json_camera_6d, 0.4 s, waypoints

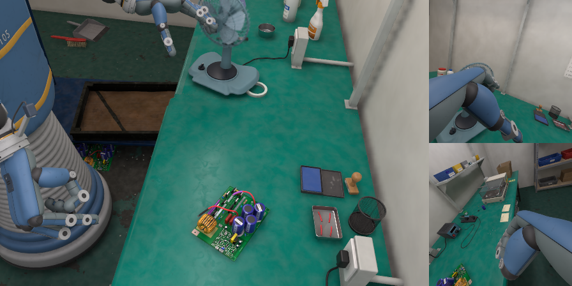R -296 172 872, 69 40 60, -12 88 -45, 0, tips 39 71 131, 31 82 200, 11 70 120, -19 64 107. L -85 -360 1274, 53 84 12, -82 55 -19, 154, tips 46 7 199, 38 -172 196, 7 -172 199, -22 -170 193. Camera 1007, 5 -67 -74
{"right": {"position": [-0.296, 0.172, 0.872], "rotation": [0.712, -0.245, -0.658, -0.115, 0.884, -0.454], "gripper": 0.000, "thumb": [0.039, 0.071, 0.131], "index": [0.031, 0.082, 0.200], "middle": [0.011, 0.070, 0.120], "ring": [-0.019, 0.064, 0.107]}, "left": {"position": [-0.085, -0.360, 1.274], "rotation": [0.220, -0.005, -0.975, -0.816, 0.547, -0.187], "gripper": 0.154, "thumb": [0.046, 0.007, 0.199], "index": [0.038, -0.172, 0.196], "middle": [0.007, -0.172, 0.199], "ring": [-0.022, -0.170, 0.193]}}

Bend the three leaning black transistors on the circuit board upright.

{"right": {"position": [-0.297, 0.172, 0.871], "rotation": [0.711, -0.246, -0.659, -0.115, 0.883, -0.455], "gripper": 0.000, "thumb": [0.038, 0.070, 0.129], "index": [0.032, 0.077, 0.199], "middle": [0.011, 0.070, 0.120], "ring": [-0.019, 0.064, 0.107]}, "left": {"position": [-0.085, -0.361, 1.273], "rotation": [0.219, -0.006, -0.976, -0.816, 0.547, -0.187], "gripper": 0.042, "thumb": [0.094, -0.165, 0.119], "index": [0.047, -0.224, 0.159], "middle": [0.008, -0.237, 0.170], "ring": [-0.031, -0.228, 0.158]}}
